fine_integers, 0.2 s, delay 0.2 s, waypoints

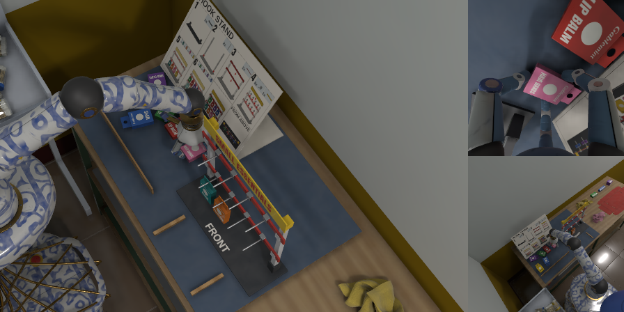R 626 -71 29, 1 -1 -100, 100 0 1, 58, tips 0 -36 147, 33 18 147, -32 18 146. Base. Camera 151 -872 1674, 30 38 -87, 84 -54 5
62617,-7084,2941,22113,22094,80,5751,0,-3646,14659,3270,1846,14654,-3156,1784,14650,0,0,0

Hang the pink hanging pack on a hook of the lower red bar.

62617,-7084,4441,22113,22094,77,4306,0,-3205,14582,2628,1527,14557,-2541,1443,14500,52,2,-3
